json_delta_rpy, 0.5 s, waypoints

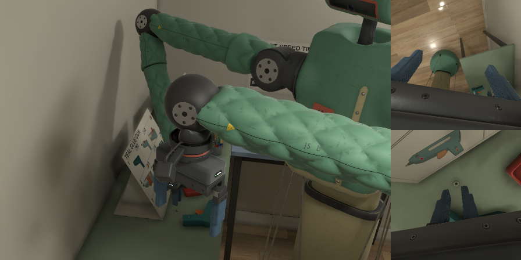R 220 -516 873, 0 0 -100, -97 -25 0, 20. L 798 -26 1415, 0 0 -100, 0 -100 0, 110. Base. Camera 1272 334 1888, -71 -53 -46, -62 78 5

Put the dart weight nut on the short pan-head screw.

{"right": {"position": {"x": 14.0, "y": 4.7, "z": 0.3}, "rotation": {"roll": 0.0, "pitch": -0.2, "yaw": 1.4}}, "left": {"position": {"x": -0.9, "y": 0.0, "z": 0.5}, "rotation": {"roll": 0.1, "pitch": -0.1, "yaw": 0.0}}, "base": {"forward": -3.4, "left": 0.0, "turn_left": -1.1}}
